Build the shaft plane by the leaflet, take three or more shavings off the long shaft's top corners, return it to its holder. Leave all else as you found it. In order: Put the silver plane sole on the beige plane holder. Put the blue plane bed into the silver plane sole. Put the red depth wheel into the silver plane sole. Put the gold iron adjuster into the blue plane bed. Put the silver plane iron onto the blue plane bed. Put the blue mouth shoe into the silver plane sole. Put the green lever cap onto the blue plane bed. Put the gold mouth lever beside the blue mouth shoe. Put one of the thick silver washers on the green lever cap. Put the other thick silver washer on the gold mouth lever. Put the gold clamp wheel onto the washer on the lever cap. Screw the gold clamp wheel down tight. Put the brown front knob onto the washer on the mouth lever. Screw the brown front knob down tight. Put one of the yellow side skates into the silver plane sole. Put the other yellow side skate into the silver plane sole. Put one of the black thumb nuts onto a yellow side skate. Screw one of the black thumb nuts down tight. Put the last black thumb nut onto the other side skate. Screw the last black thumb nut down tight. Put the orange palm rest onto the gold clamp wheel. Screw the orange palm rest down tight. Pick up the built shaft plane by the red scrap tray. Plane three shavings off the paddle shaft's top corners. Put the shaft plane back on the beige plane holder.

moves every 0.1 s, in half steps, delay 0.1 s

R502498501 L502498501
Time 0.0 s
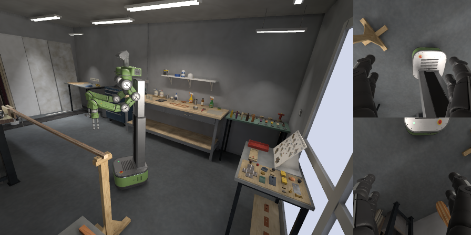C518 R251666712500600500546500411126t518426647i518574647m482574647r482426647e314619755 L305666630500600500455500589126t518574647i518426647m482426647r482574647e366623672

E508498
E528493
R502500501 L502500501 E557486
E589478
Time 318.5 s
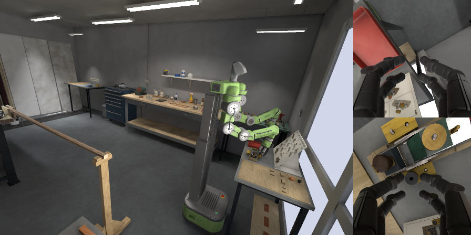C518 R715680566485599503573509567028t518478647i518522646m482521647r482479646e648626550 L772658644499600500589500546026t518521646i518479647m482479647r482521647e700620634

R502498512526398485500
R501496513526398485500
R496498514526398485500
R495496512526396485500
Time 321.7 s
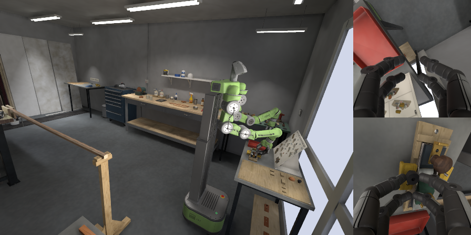C518 R714679572482595526412473539019t518483647i518519647m482507643r482492643e648620547 L773658644499600500589500546026t518521646i518479647m482479647r482521647e700620634

R504502491474604515500
R503502489474604515500
R500502488475604517500
R498502488477604516500
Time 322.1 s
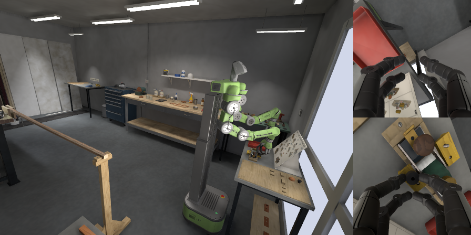C518 R716680570490598518471480593019t518483647i518518646m482507643r482492643e646625548 L773658644500600500589500546026t518521646i518479647m482479647r482521647e700620634

R495500487476602514500
R492498486474602515500
R491498489474604515500
R490498490474604515500
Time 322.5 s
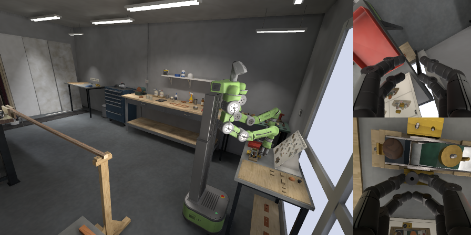C518 R715680566488599507547499588018t518483647i518517646m482507643r482492643e647627549 L772658644500600500589500546026t518521646i518479647m482479647r482521647e700620634

R486498492474602515500i499492498
R484496493474604515500
R484496496474604515500
R483496498474600515500
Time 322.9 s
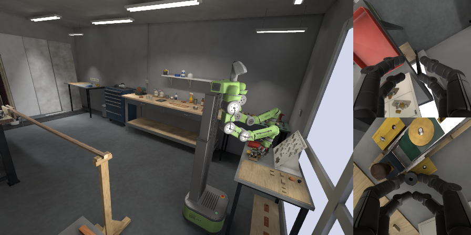C518 R713680565480598500594519527018t518483647i518516645m482507643r482492643e650627550 L773658644500600500589500546026t518521646i518479647m482479647r482521647e700620634

R485496502477592513500
R488498502481576511500
R491498501489544509500t501510496i499493499
hold
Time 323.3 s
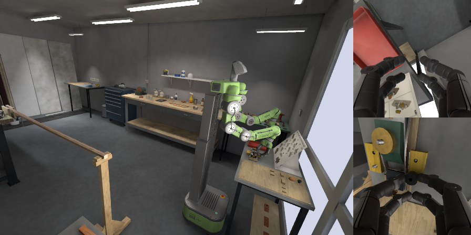C518 R710679565471596501587527458018t518482648i518516645m482507643r482492643e653626551 L772658644500600500589500546026t518521646i518479647m482479647r482521647e700620634

R497500499500502500500
hold
hold
Rt500508497i499495499
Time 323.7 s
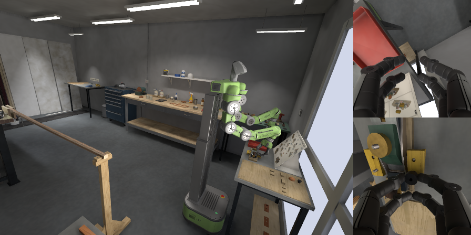C518 R710679565470595501583527452018t519483647i518517646m482507643r482492643e653625550 L772658644500600500589500546026t518521646i518479647m482479647r482521647e700620634

Rt500503499i500498500r500501500
Rt500499500i500501500m500501500r500499500
Rt500499500m500502500r500498500
Rt500498500i500502500m500503500r500497500
Rt500498500i500502500m500503500r500497500
Rt500496499i500505500m500507501r500493501
Rt500498499m500509502r500492502
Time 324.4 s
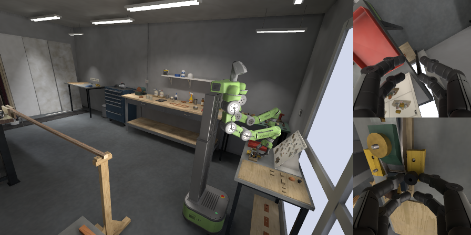C518 R710679565469595501583527452024t519479648i518519646m482510643r482489644e653625550 L773658644499600500589500546026t518521646i518479647m482479647r482521647e700620634

Rm500509502r500492502
Ri500500501m500507502r500494502
R497498499502494499500t500501500
R501500497509468495500r500497501
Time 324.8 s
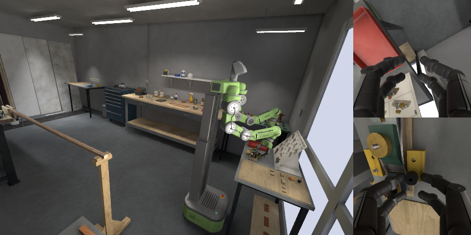C518 R710679565469595501584528453029t519478647i518523646m482519646r482481646e653625550 L772658644500600500589500546026t518521646i518479647m482479647r482521647e700620634

R505500497516436491500
R508500498521414488500m500501501
R509500499524402486500
R510500501526400485500
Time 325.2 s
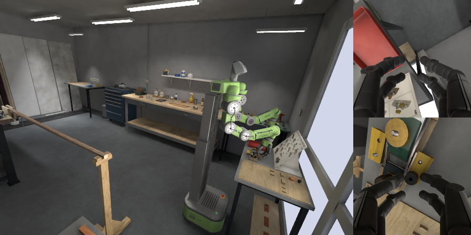C518 R712680564476597499597524504027t519478647i518522647m482521646r482479646e652625551 L773658644499600500589500546026t518521646i518479647m482479647r482521647e700620634

R509500504526398485500
R508500507526398485500
R508498509526398485500
R506498510526398485500
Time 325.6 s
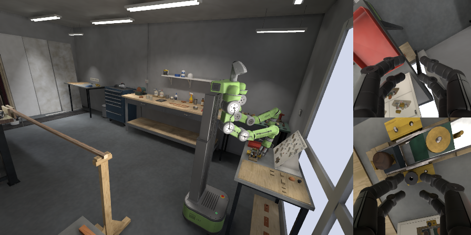C518 R715680566486599504567506574027t519479647i518522647m482521647r482479646e648626550 L772658644499600500589500546026t518521646i518479647m482479647r482521647e700620634

R504498511525396483500
R498498513526398485500
R496496514526398485500
R495496512526396485500
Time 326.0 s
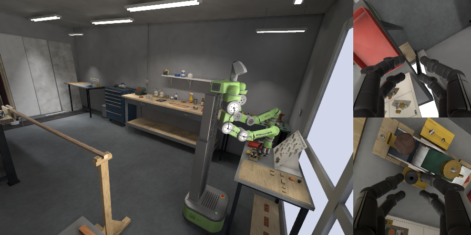C518 R716679569490598515494484599027t519479647i518522647m482521647r482479646e646626548 L772658644500600500589500546026t518521646i518479647m482479647r482521647e700620634

R493496511526398485500
R489496509526398485500
R488496507526398485500
R487496505526396485500
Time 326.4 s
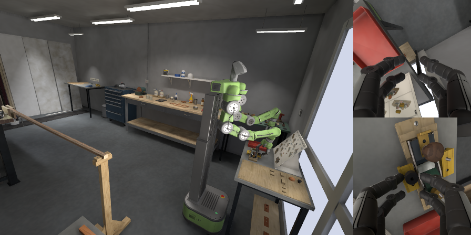C518 R714679572485596525426472561027t519479647i518522647m482521647r482479646e647623547 L772658644500600500589500546026t518521646i518479647m482479647r482521647e700620634

R486496503525396483500
R483496503526398485500
R483496498526400485500
R486496496524408486500
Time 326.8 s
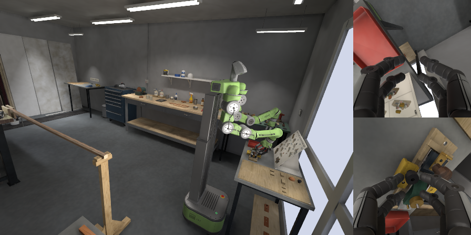C518 R712678573474593527404478486027t519479647i518522647m482521647r482479646e650619547 L772658644500600500589500546026t518521646i518479647m482479647r482521647e700620634

R486498496519422489500
R491498496510454494500
hold
R497500499502498499500
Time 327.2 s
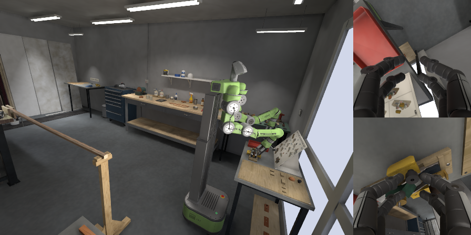C518 R710678572468591525420488442027t519479647i518522647m482521647r482479646e653614548 L773658644500600500589500546026t518521646i518479647m482479647r482521647e700620634

hold
hold
Rt500503500i500497500m500497500r500503500
Rt500506500i500495500m500494500r500505500
Ri500495500
